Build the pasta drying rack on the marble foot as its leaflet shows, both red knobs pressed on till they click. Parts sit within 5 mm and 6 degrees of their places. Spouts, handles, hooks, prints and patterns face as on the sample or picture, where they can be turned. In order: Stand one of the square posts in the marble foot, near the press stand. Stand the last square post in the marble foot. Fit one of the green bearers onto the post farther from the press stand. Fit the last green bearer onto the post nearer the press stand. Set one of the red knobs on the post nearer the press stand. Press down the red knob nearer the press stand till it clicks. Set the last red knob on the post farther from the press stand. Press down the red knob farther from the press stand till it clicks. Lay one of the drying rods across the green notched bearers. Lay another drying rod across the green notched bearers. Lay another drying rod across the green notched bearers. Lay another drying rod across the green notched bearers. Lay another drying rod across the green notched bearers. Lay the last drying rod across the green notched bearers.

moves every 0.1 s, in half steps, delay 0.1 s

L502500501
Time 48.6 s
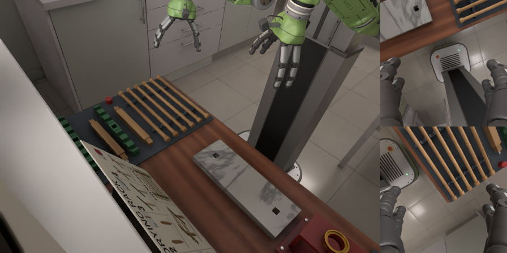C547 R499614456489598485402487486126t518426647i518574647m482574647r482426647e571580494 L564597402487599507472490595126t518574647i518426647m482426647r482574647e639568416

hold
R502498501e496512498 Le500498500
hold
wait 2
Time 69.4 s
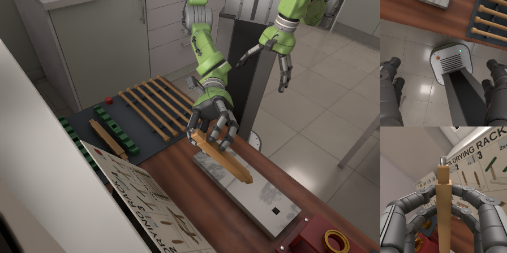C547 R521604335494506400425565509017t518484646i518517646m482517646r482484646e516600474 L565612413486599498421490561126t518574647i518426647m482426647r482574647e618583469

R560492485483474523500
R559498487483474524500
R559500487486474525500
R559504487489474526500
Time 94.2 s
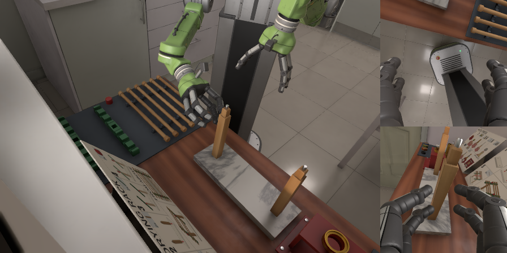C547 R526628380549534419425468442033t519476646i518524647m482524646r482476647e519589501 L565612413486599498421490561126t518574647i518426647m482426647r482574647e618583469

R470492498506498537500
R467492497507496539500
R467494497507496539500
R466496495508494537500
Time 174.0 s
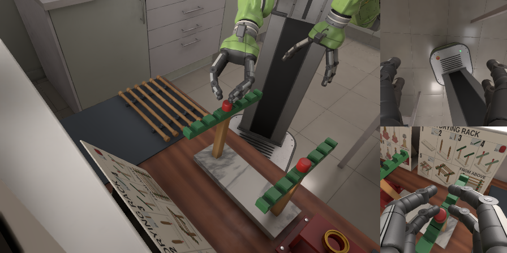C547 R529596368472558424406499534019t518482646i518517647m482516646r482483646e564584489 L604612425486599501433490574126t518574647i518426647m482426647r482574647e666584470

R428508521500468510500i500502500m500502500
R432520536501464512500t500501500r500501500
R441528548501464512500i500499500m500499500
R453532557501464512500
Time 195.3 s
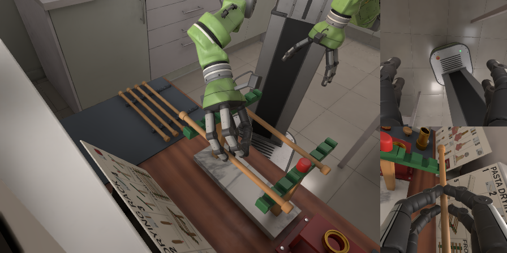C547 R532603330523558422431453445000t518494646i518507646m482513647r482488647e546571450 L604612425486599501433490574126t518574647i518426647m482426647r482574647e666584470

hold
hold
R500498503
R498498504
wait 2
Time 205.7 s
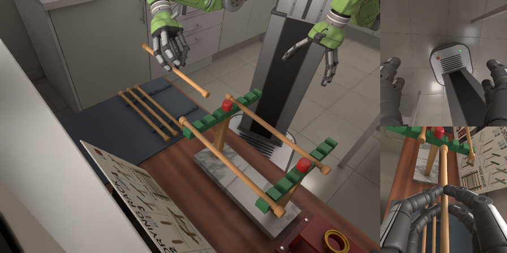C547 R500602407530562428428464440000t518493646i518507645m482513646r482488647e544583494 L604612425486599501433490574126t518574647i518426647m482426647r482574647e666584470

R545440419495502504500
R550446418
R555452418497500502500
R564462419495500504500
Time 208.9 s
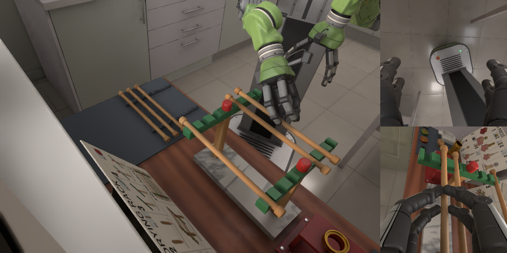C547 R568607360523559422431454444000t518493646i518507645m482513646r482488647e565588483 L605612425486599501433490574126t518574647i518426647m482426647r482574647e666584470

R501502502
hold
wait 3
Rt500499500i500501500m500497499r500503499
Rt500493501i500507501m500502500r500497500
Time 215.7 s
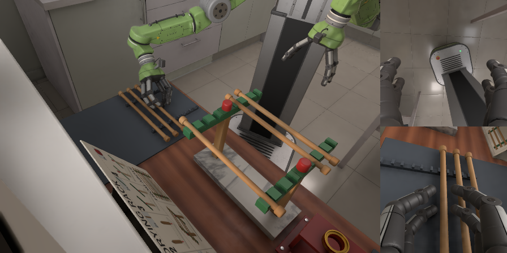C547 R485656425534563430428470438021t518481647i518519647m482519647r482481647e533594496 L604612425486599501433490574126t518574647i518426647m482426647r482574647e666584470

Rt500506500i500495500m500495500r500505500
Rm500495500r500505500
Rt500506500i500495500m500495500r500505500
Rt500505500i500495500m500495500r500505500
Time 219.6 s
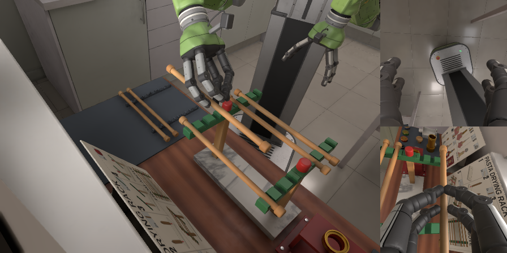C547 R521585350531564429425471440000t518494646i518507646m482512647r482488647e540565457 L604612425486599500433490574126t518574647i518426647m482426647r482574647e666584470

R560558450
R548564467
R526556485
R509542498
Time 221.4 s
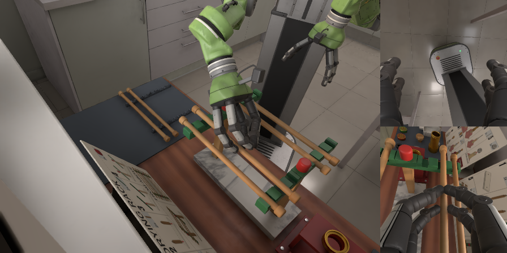C547 R538604335531563429425470441000t518494646i518507646m482512647r482488647e546570452 L605612425486599501433490574126t518574647i518426647m482426647r482574647e666584470

R502516503
R501510504
R500504503
hold
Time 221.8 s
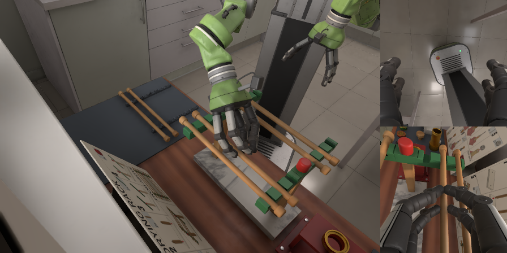C547 R538607335531563429425470441000t518494646i518507646m482512647r482488647e546572452 L604612425486599501433490574126t518574647i518426647m482426647r482574647e666584470

R501498502
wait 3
Rt500501499i500497499m500495498r500506498
Rt500495500i500503500m500499499r500501499
Rt500489500i500509500m500505499r500496499
Rt500488501i500511501m500506500r500494500
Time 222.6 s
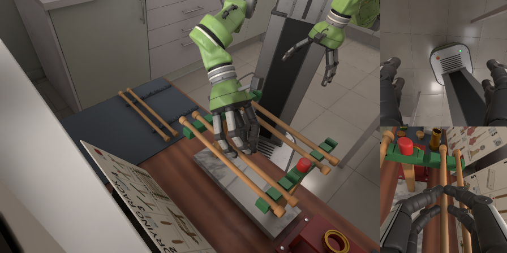C547 R538607335531563429425470441000t518493646i518508646m482513647r482487647e546572452 L604612425486599501433490574126t518574647i518426647m482426647r482574647e666584470

Rm500506500r500494500
Rm500503500r500496500
Rt500499500i500502500
hold
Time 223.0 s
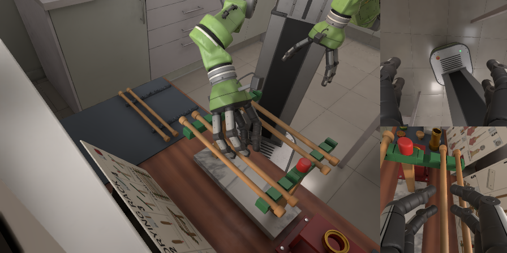C547 R538607335531563429425470441021t518481647i518518647m482519646r482481647e546572452 L604612425486599501433490574126t518574647i518426647m482426647r482574647e666584470

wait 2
R502492503
R505480506
R502466516
R496454531
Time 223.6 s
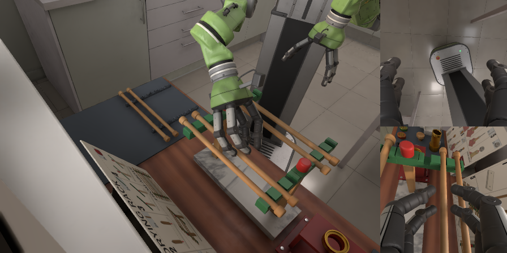C547 R538605336531563429425470441022t518481647i518519647m482519646r482481647e547572452 L604612425486599501433490574126t518574647i518426647m482426647r482574647e666584470

R479452552
R461462574500498500500
R445474586
R438484589499498498500
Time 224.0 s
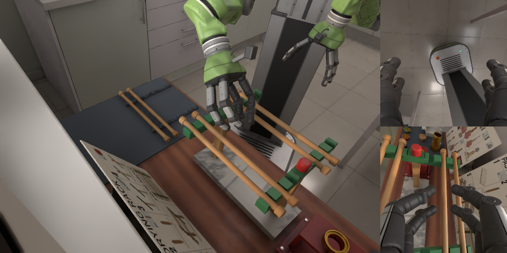C547 R533597348531563429425469441022t518481647i518519647m482519646r482481647e546573459 L605612425486599501433490574126t518574647i518426647m482426647r482574647e666584470

R436490591
R438498589500498500500r500501500e483516549
R437502588500496500500e482516545
R435508589e479514542
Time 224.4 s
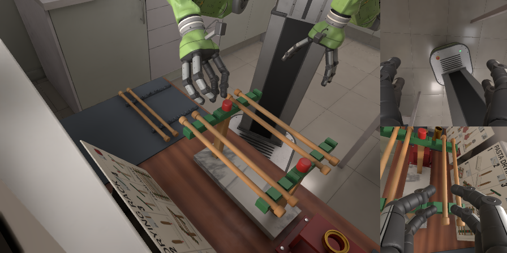C547 R519595366531563429426469440022t518481647i518519647m482519646r482481647e543576471 L604612425486599501433490574126t518574647i518426647m482426647r482574647e666584470

R435514586
R435520586500498500500
R435526586
R439532584500498500500
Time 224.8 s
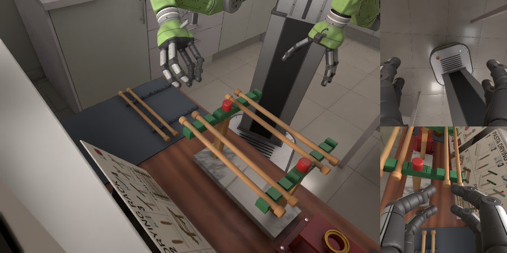C547 R506598385532562429427469440022t518481647i518519647m482519646r482482647e540579480 L604612425486599501433490574126t518574647i518426647m482426647r482574647e666584470

R442538581
R442544578500498500500
R444554574
R447560569
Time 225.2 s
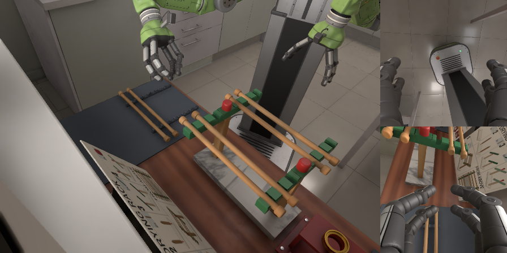C547 R493607402533562429427469439022t518481647i518519647m482519646r482482647e536581487 L604612425486599501433490574126t518574647i518426647m482426647r482574647e666584470

R453568563
R459578558
R465586550
R472592539
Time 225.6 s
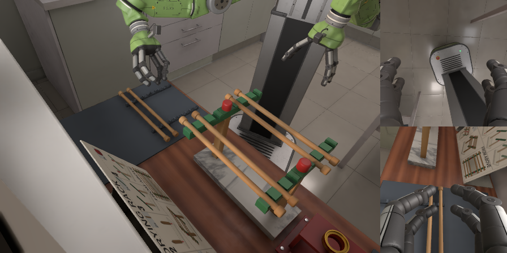C547 R483623414534562429427469439022t518481647i518519647m482519646r482482647e532584492 L604612425486599501433490574126t518574647i518426647m482426647r482574647e666584470

R481590528
R490582516
R496566508
R501548504
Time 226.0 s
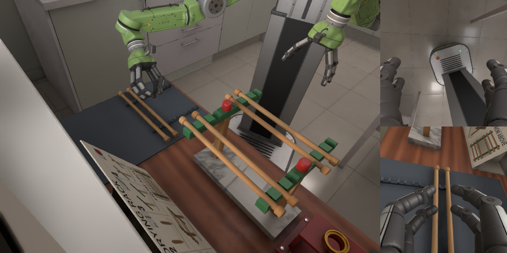C547 R479642419534562429427469438022t518481647i518519647m482519646r482482647e528589493 L604612425486599501433490574126t518574647i518426647m482426647r482574647e666584470

R501526502
R503508500
hold
hold
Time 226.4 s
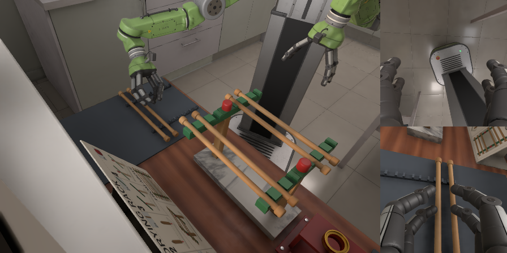C547 R479647420533562429427469439022t518481647i518519647m482519646r482482647e527590493 L604612425486599501433490574126t518574647i518426647m482426647r482574647e666584470

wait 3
R503498500
hold
hold
R502498499
hold
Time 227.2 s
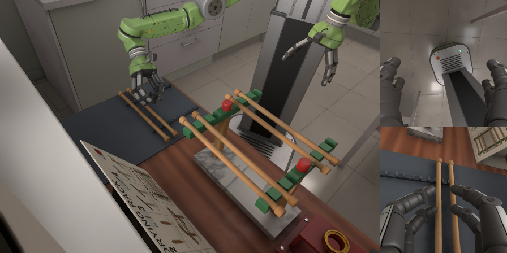C547 R479647420533562429427469439022t518481647i518519647m482519646r482482647e527590493 L604612425486599501433490574126t518574647i518426647m482426647r482574647e666584470

R503500500
R501510502
R501520502
R501530502502498499500
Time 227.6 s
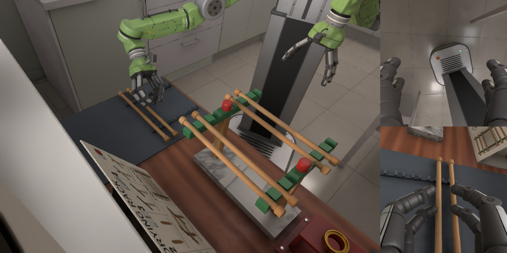C547 R479648419533562429427469439022t518481647i518519647m482519646r482482647e527591493 L604612425486599501433490574126t518574647i518426647m482426647r482574647e666584470

R501534502
R501530502
R501522502
R501510502
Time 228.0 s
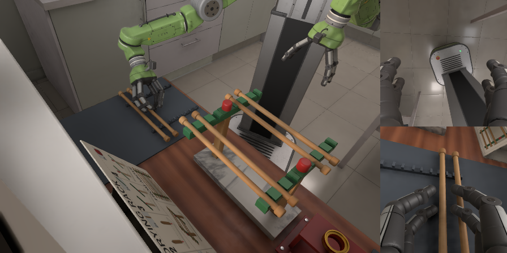C547 R479655420535562430428470438022t518481647i518519647m482519646r482482647e525591491 L604612425486599501433490574126t518574647i518426647m482426647r482574647e666584470

R503504500
hold
Rr500499500
Rt500503500i500497500m500498500r500502500
Rt500505500i500495500m500496500r500504500
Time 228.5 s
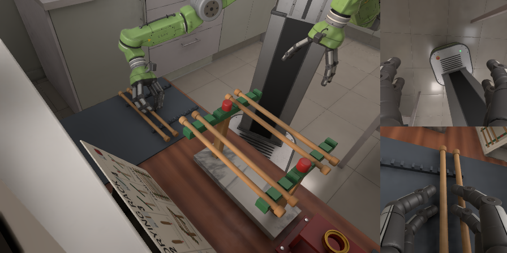C547 R479656420534562430428470438022t518481647i518519647m482519646r482482646e524591491 L604612425486599501433490574126t518574647i518426647m482426647r482574647e666584470

Rt500505500i500495500m500496500
Rt500505500i500495500m500496500r500504500
Rt500505500i500495500m500496500r500505500
Rt500505500i500495500m500496500
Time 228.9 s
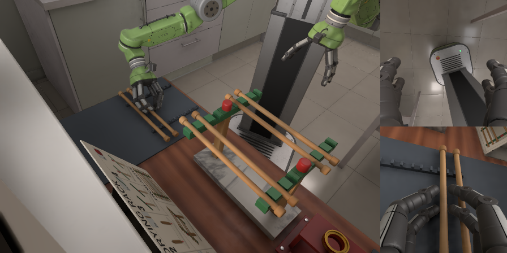C547 R479657419534562430428470438011t518487647i518514647m482515646r482486646e524591491 L604612425486599501433490574126t518574647i518426647m482426647r482574647e666584470

Rt500505500i500494500m500498500r500501500
Rt500505500i500494500m500500499r500499500
Rt500501499i500498499m500497499r500503499
Rt500503498i500495497m500492497r500509497
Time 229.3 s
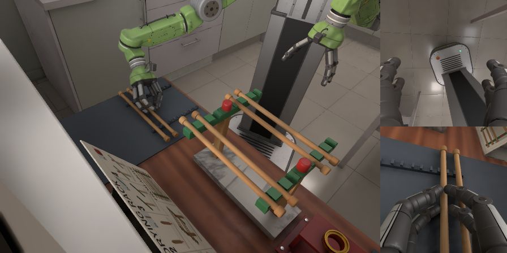C547 R479656419534562430428470438000t518493647i518508647m482514647r482487647e524591491 L604612425486599501433490574126t518574647i518426647m482426647r482574647e666584470

Rt500507496i500489494m500487495r500514494
Rt500510495i500485492m500483493r500518492
Rt500503499i500495498m500492498r500508497
Rt500501499i500498499m500495498r500505498
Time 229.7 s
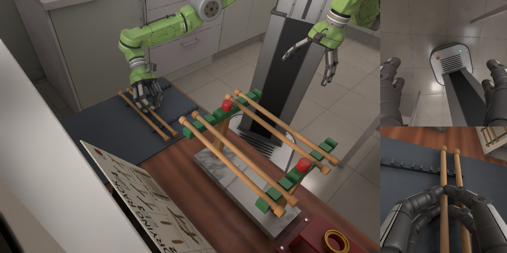C547 R479657419534562430428470438000t518494646i518506645m482512646r482489646e524591491 L604612425486599501433490574126t518574647i518426647m482426647r482574647e666584470

Rt500500499i500499499m500495498
R501496502t500501499
R501484502i500498499r500506498
R503468500
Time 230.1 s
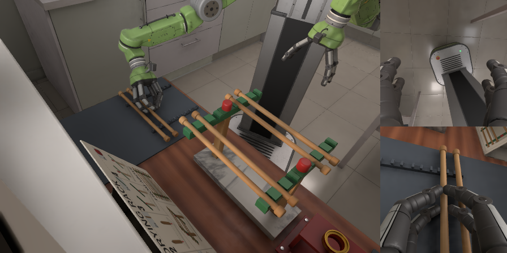C547 R478656419534562430428470438000t518493645i518507645m482513646r482488647e524591491 L604612425486599501433490574126t518574647i518426647m482426647r482574647e666584470

R504444499
R506424498498500501500t500502500i500497499
R508406494
R513396487498500501500
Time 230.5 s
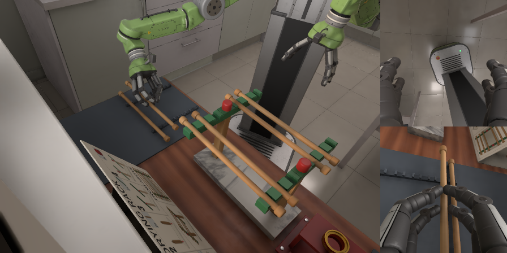C547 R479646419534562429428469438000t518493646i518507645m482513646r482488647e527590492 L604612425486599501433490574126t518574647i518426647m482426647r482574647e666584470

R518390481497500502500t500502499
R523392474497500502500
R531396468497500502500
R539400462497500502500
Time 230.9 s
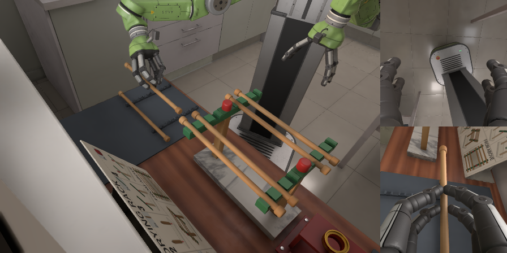C547 R481626416532562429428467439000t518493646i518507646m482513646r482488647e532585493 L604612425486599501433490574126t518574647i518426647m482426647r482574647e666584470

R545406457497500502500e519484488
R551412452497500502500e519488485
R559420449497500502500
R565428447497500502500
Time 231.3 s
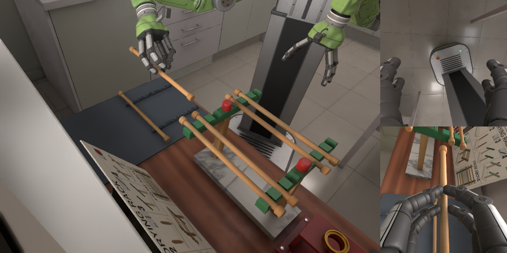C547 R491604406530562427428464440000t518493646i518507646m482513646r482488647e537581490 L604612425486599501433490574126t518574647i518426647m482426647r482574647e666584470

R572434443496500501500
R577442442496500501500
R582454443497500502500
R587462442497500502500
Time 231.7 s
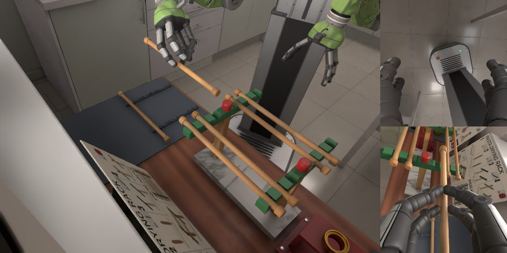C547 R505590394529561426429462441000t518493646i518507646m482513646r482488647e542579487 L604612425486599501433490574126t518574647i518426647m482426647r482574647e666584470

R592474443497500502500
R596480445495502504500
R599490451
R599496455497500502500
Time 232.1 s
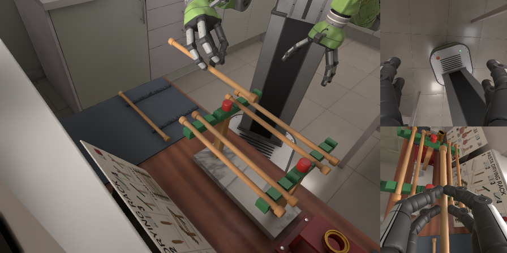C547 R524584381526560425429459443000t518493646i518507646m482513646r482488647e550579484 L604612425486599501433490574126t518574647i518426647m482426647r482574647e666584470

R602506458497500502500
R604514461497500502500
R604522467497500502500
R602526471495500504500
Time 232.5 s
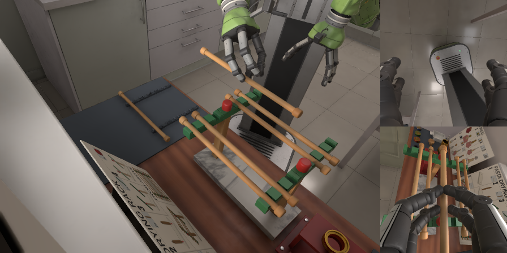C547 R546585372525559424430457444000t518493646i518507646m482513646r482488647e558582483 L604612425486599501433490574126t518574647i518426647m482426647r482574647e666584470

R601536477
R596544483497500502500
R579550491
R562554497
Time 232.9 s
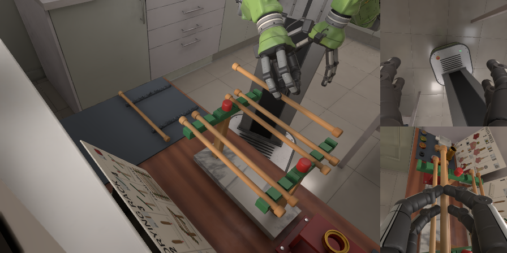C547 R567593366523559422431454445000t518493646i518507646m482513646r482488647e565586485 L605612425486599501433490574126t518574647i518426647m482426647r482574647e666584470

R536548500
R511534501
R500518503
hold
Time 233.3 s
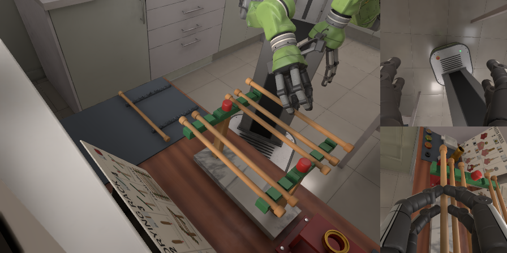C547 R576603365523558422431454445000t518493646i518507646m482513646r482488647e567589487 L605612425486599501433490574126t518574647i518426647m482426647r482574647e666584470

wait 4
R500498503
hold
hold
hold
R501508504500502500500
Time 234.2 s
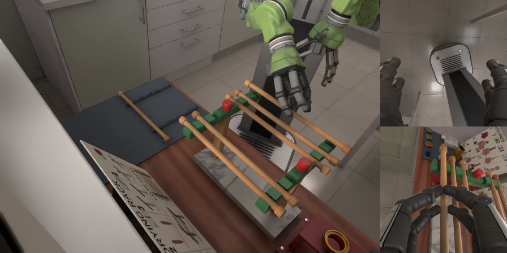C547 R576604365523558422431454445000t518493646i518507646m482513646r482488647e567590488 L605612425486599501433490574126t518574647i518426647m482426647r482574647e666584470

R501516507
R501520504
R500516503
hold
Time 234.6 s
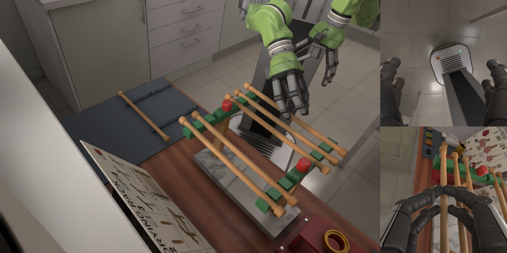C547 R576607366523558422430454445000t518493646i518507646m482513646r482488647e567591489 L605612425486599501433490574126t518574647i518426647m482426647r482574647e666584470

R500502503
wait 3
Rt500501499i500498499m500496498r500505498
Rt500495500i500504500m500500499r500500499
Rt500490501i500510501m500504500r500495500
Rt500489501i500512501m500505500r500494500
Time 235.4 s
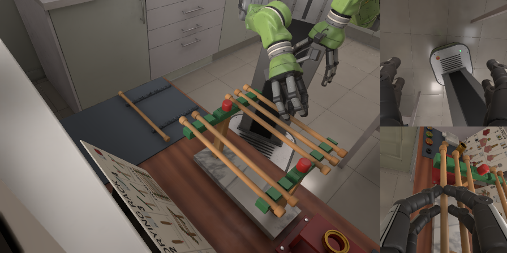C547 R576608366523558422430454445002t518491646i518508645m482514646r482487646e567591489 L605612425486599501433490574126t518574647i518426647m482426647r482574647e666584470

Rm500505501r500494500
Rr500497500
hold
hold
hold
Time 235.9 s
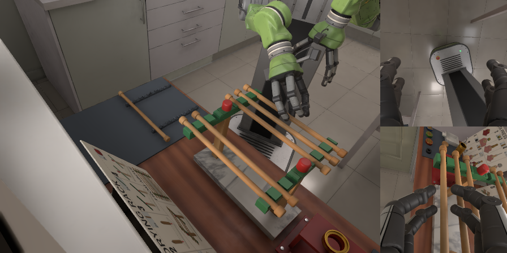C547 R576608366523558422430454445022t518481647i518519646m482519647r482481646e567591489 L605612425486599501433490574126t518574647i518426647m482426647r482574647e666584470

hold
R504492505
R508480507
R500468513
R482456516501500502500
R451456518505502503500
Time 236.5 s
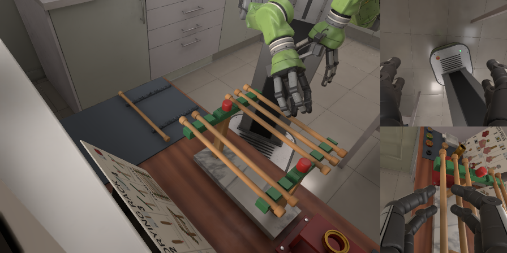C547 R576604367523558422430454445022t518481647i518519646m482519647r482481646e567590489 L605612425486599501433490574126t518574647i518426647m482426647r482574647e666584470

R420464517509504505500
R401476519512506509500e480484485
R395484521513508510500e476486483
R396490526516508510500e476484483
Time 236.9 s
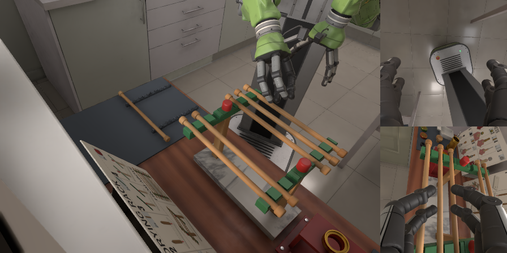C547 R564598370519562424431454445022t518481647i518519646m482519647r482481646e564586488 L605612425486599501433490574126t518574647i518426647m482426647r482574647e666584470

R395494529516510510500
R398500532517510512500
R398502535517508512500
R400506538516508510500
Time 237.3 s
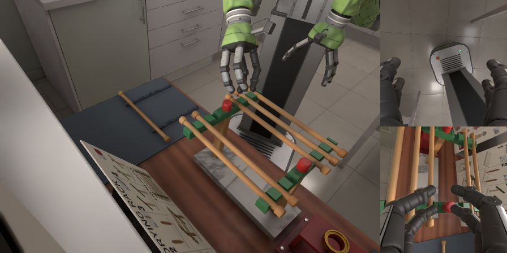C547 R538596376509572432431455444022t518481647i518519646m482519647r482481646e559583484 L604612425486599501433490574126t518574647i518426647m482426647r482574647e666584470

R401512539514510512500
R402516544515510513500
R406520546517508512500
R407526547517508512500
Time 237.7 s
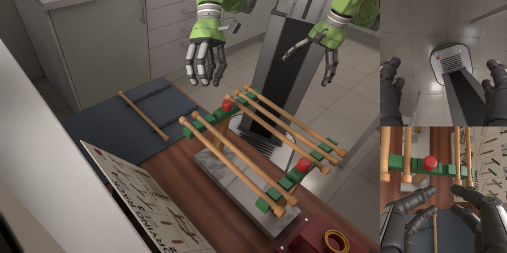C547 R519599383500579439431456443022t518481647i518519646m482519647r482481646e553580483 L604612425486599501433490574126t518574647i518426647m482426647r482574647e666584470

R411532549517510512500
R414538549514510512500
R418544551514508512500
R422550553515508513500
